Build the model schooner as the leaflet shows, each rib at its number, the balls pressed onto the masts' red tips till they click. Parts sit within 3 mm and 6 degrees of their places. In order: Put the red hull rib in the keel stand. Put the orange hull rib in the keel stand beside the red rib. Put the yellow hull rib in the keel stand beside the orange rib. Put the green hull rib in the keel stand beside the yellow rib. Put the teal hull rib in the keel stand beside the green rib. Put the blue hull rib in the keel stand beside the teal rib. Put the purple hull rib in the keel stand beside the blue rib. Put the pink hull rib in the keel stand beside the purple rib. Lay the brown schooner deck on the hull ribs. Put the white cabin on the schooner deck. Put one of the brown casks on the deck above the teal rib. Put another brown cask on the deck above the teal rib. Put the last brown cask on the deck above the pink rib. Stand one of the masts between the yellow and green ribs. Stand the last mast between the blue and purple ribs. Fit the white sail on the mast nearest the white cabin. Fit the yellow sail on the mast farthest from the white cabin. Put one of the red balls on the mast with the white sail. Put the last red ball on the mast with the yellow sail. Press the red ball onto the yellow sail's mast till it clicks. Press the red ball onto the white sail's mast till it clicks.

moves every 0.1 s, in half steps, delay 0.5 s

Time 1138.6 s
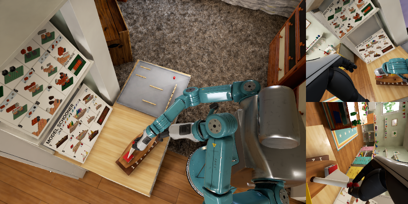C562 R476759323441578522462498407003t515534625i516559625m506544567e557739387 L524674305500600500600500493096t515512623i521394624m504394625e554667243

Rt500499500i500501500
Rt500498500i500501500
Rt500498500i500502500
Rt501498500i500502500
Rt501495500i500506500m500500501
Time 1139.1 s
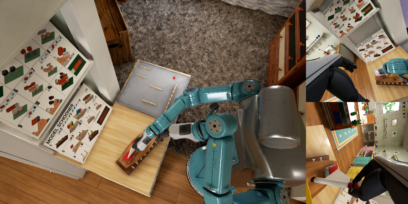C562 R476760323441578522462498407003t515534624i516559625m506544567e557740387 L524674305500600500600500493096t515512623i521394624m504394625e554667243

Rt500494500i499507500m500499503
Rm500499505
Rm500500505
Ri500501500m500499503
Rm500500502
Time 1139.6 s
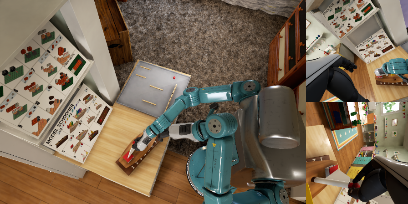C562 R476760323441578522462498407006t515531625i516561626m506544567e557740387 L524674305500600500600500493096t515512623i521394624m504394625e554667243

hold
Rm500501501
R500496500
R500478500
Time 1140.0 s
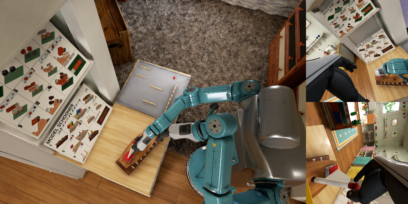C562 R476760323441578522462498407015t515526625i515568626m506543572e557740387 L524674305500600500600500493096t515512623i521394624m504394625e554667243

R501460505
R506456536
R509464573500502500500e508486561
R511486598498508499500e519498577
R514508604498514499500
R514522604499520497500
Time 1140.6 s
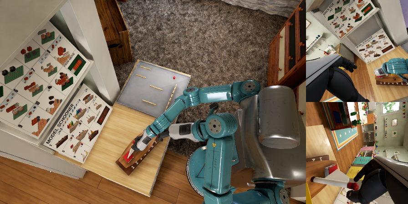C562 R476759323441578522462498407015t515525625i515568626m506544574e557739387 L524674305500600500600500493096t515512623i521394624m504394625e554667243

R513524606501526498500
R514526604498530499500
R512528603498532499500
R512530603498532499500
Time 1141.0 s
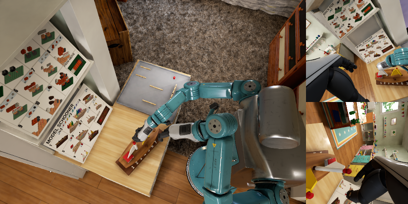C562 R477751336441578523460497408015t515525625i515568626m506544574e558737398 L524674305500600500600500493096t515512623i521394624m504394625e554667243

R512530603501532498500
R517530604501534498500
R520528601498534499500
R524528599498532499500
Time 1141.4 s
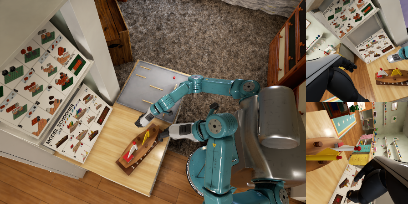C562 R480756359447578532445497417015t515525625i515568626m506544574e566741411 L524674305500600500600500493096t515512623i521394624m504394625e554667243

R529530599498532499500
R534530598498532499500
R540530597500532500500
R546530594501534498500
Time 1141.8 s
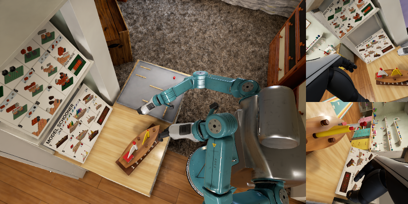C562 R484762381457579544427498432015t515525625i515568626m506544574e575743420 L524674305500600500600500493096t515512623i521394624m504394625e554667243

R550530591499534497500
R555530587498532499500e552488534
R559530585498532499500e554484535
R562528582498532499500
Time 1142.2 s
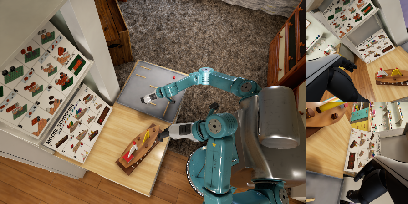C562 R489768400467580550414497448015t515525625i515568626m506544574e585745428 L524674305500600500600500493096t515512623i521394624m504394625e554667243

R566530580499534497500
R568530581499534497500
R567530578498532499500
R567530578500532500500
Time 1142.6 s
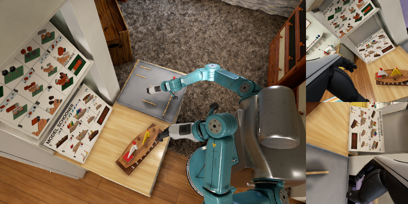C562 R501775422482581557404498473015t515525625i515568626m506544574e596744436 L524674305500600500600500493096t515512623i521394624m504394625e554667243

R567532578501532498500
R567536578499532497500
R565542577498532499500
R561552572498528499500
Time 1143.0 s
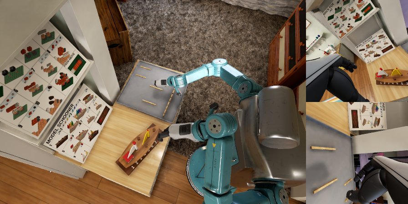C562 R513780437495581558400499494015t515525625i515568626m506544574e607740442 L524674305500600500600500493096t515512623i521394624m504394625e554667243

R555558564498522499500
R540558545500514500500
R524552526500508500500
R510534511
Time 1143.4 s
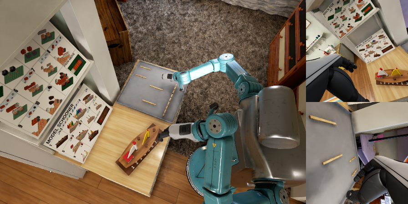C562 R528787454509581557401499517015t515525625i515568626m506544574e616734446 L524674305500600500600500493096t515512623i521394624m504394625e554667243

hold
hold
hold
R501508498501500498500
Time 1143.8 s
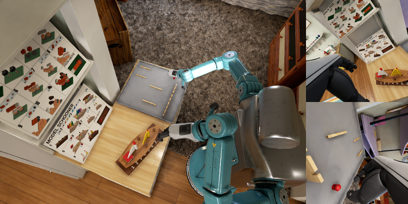C562 R540798469520582554406500535015t515525625i515568626m506544574e621733448 L524674305500600500600500493096t515512623i521394624m504394625e554667243

R501516498
R498524499501502498500
R498526499
R500528500
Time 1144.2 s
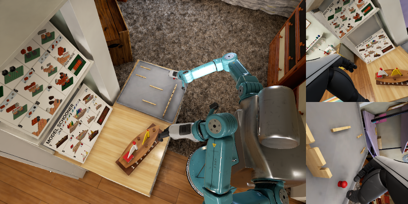C562 R542803471521582553407500537015t515525625i515568626m506544574e622735447 L524674305500600500600500493096t515512623i521394624m504394625e554667243

R500526500
R500520500
R500512500
R500506500
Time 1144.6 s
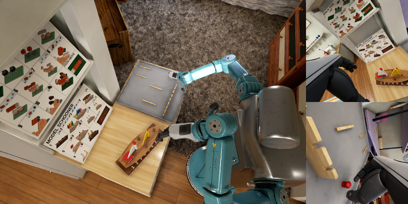C562 R542807471522581553408501538015t515525625i515568626m506544574e621737446 L524674305500600500600500493096t515512623i521394624m504394625e554667243

hold
hold
Rt500506500i500494500
hold
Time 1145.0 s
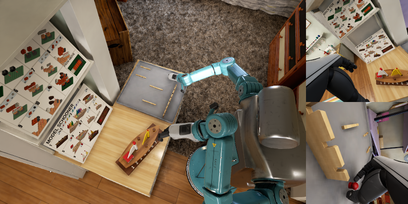C562 R543812471522581554408501538015t515525625i515568626m506544574e620741444 L524674305500600500600500493096t515512623i521394624m504394625e554667243

Rt500506500i500494500
Rt501506500i501493500
Rt501505500i501494500
Rt500505500i501493500
Rt500503499i500495499
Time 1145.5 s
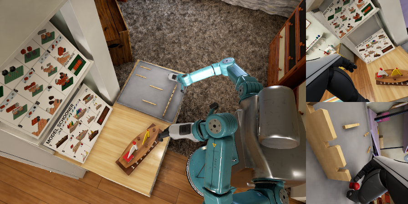C562 R542812471522581554407500538012t515528625i515566626m506544574e620742443 L524674305500600500600500493096t515512623i521394624m504394625e554667243

Rt500507497i501492497m500500499
Rt501509497i502490496m500500497
Rt501506498i501494498
Ri501496499m500500497
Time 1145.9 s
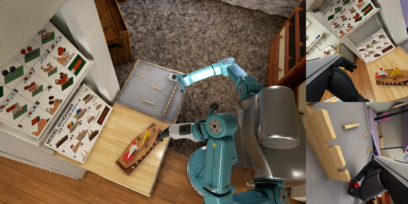C562 R542812471522581554407500538004t515533625i516560626m506544574e620742443 L524674305500600500600500493096t515512623i521394624m504394625e554667243

Rm500500497
Rt500505499m500500497
Rt500506499i500494498m500500497
Rt501507498i501493497m500500497
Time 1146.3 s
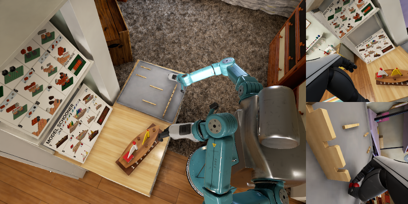C562 R543812471522581554407500538002t515534624i516558626m506544572e620742444 L524674305500600500600500493096t515512623i521394624m504394625e554667243

Rt501506498i501494498m500500497
Rt501505498i501496498m500500499
hold
Rt500505499m500500501
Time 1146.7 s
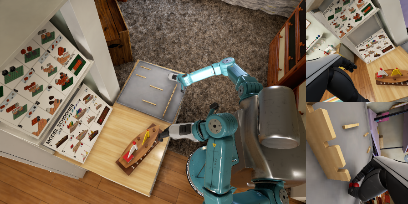C562 R543812471522581554408500538003t515534624i516559626m506544569e620742444 L524674305500600500600500493096t515512623i521394624m504394625e554667243

hold
hold
hold
R499486497500498500500e499482509
R499460495500496500500
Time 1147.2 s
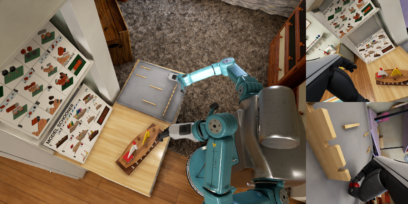C562 R543812471522581554408501538003t515534624i516559625m507544566e620742444 L524674305500600500600500493096t515512623i521394624m504394625e554667243

R492436479500490500500
R482430449500482500500
R474434423500476500500
R470442411500470500500t501506498i501494499
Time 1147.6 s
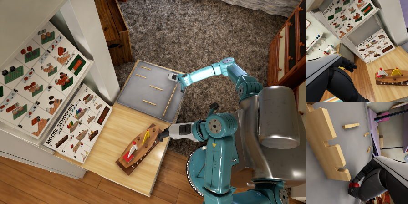C562 R543812471522581554408501538003t515534624i516559625m507544567e620742443 L524674305500600500600500493096t515512623i521394624m504394625e554667243

R467450408498466499500t501507498i501493499m500500499
R468456406498466499500t501508498i501492498m500500498
R468460403500466500500t501508498i501491497m500500497
R468462403500466500500t501507498i501492497
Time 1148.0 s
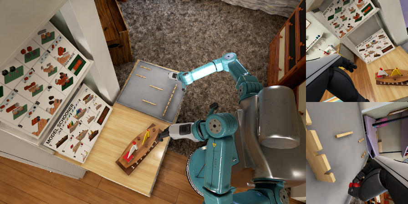C562 R541801465518581555405500531003t515534624i516559625m507544567e621734447 L524674305500600500600500493096t515512623i521394624m504394625e554667243

R465462404500466500500t500504499i500496499m500500499
R465464404500466500500m500500501
R467464405500466500500m500500502
R467462405500466500500i501495498
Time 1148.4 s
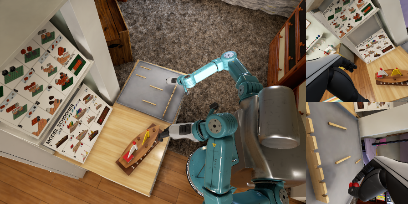C562 R534790446505582558400501508002t515534624i516559626m507544566e619733447 L524674305500600500600500493096t515512623i521394624m504394625e554667243

R467462405500466500500
R465462404500464500500e446518474
R465464404498464499500e442514472
R467464405498466499500e441514466
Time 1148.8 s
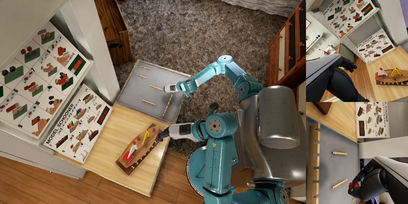C562 R526782426491581557401501483003t515534624i516559626m507544564e613738444 L524674305500600500600500493096t515512623i521394624m504394625e554667243

R467464405500466500500e438512463
R467462405500466500500
R465462404499466502500
R464462405499466502500
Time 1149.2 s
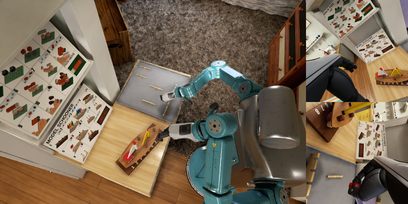C562 R519775408479581554408501462003t515534624i516559625m507544566e603744439 L524674305500600500600500493096t515512623i521394624m504394625e554667243

R466464407498466499500
R466466407498464499500
R465468404500466500500
R463470403500472500500m500500501
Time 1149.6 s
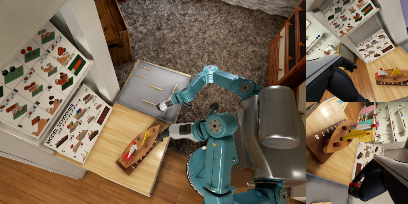C562 R511767384465582546422501437003t515534624i516559625m507544566e590746431 L524674305500600500600500493096t515512623i521394624m504394625e554667243

R469482413500480500500
R475498433499486502500
R485506458
R493504481
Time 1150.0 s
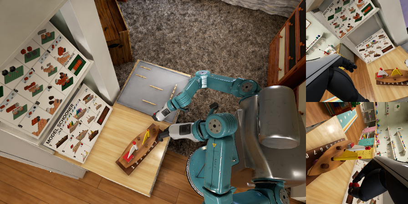C562 R504760366456582537437501422003t515534624i516559625m507544566e577745421 L524674305500600500600500493096t515512623i521394624m504394625e554667243

hold
hold
hold
hold
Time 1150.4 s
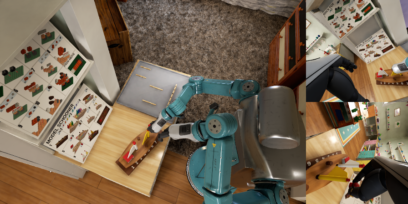C562 R497755346450582528454501411003t515534624i516559625m507544567e566743408 L524674305500600500600500493096t515512623i521394624m504394625e554667243

R497504501500500496500
R495506501501500494500
R493508500502500492500
R493508500502500492500
hold
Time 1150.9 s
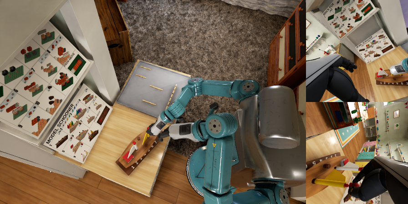C562 R496756343449582527454501411003t515534624i516559625m507544567e566743407 L524674305500600500600500493096t515512623i521394624m504394625e554667243

R498502499499500497500
R500500500
hold
hold
